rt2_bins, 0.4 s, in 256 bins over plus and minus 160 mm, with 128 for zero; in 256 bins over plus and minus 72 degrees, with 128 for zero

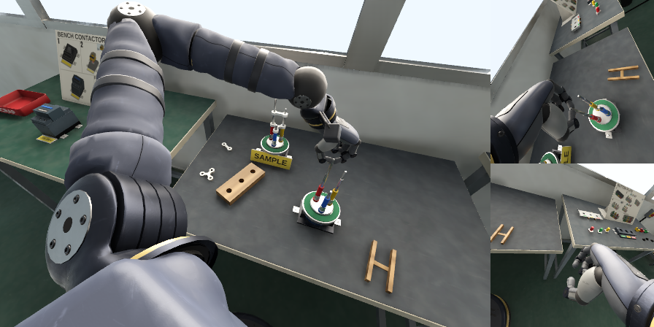R 360 -399 241, 0 26 -97, 100 0 0, 11, tips 17 28 106, 18 66 108, 6 43 74, -10 40 66, -21 39 59. L 498 193 227, 0 0 -100, -82 57 0, 0, tips 17 -37 105, 19 -53 108, 7 -45 62, -10 -42 56, -22 -41 51. Base. Head 50 47. Camera 102 61 607, 44 52 -73, 76 -65 0

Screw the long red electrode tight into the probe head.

0 128 128 128 128 128 128 226 128 128 128 128 128 128 128 128 128 128 128 128 128 128 128 129 126 128 128 128 70 255 128 128 128 128 128 128 128 128 128 128 128 128 128 128 128 128 128 128 128 128
